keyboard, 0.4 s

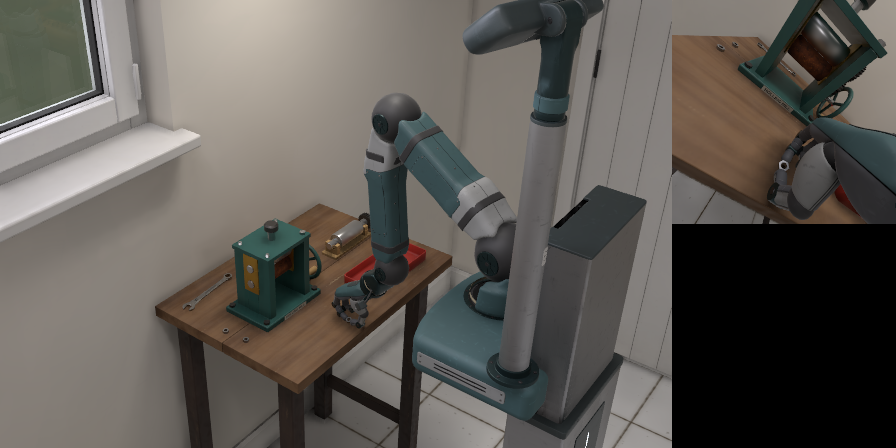R 37 1271 1640, 0 100 0, -68 0 73, 5, tips 17 32 106, 19 59 107, 6 45 64. Base. Camera 1266, 0 52 85, 100 0 0

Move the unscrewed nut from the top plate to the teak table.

> z5 thumb 0 -1 -1 index -1 1 0
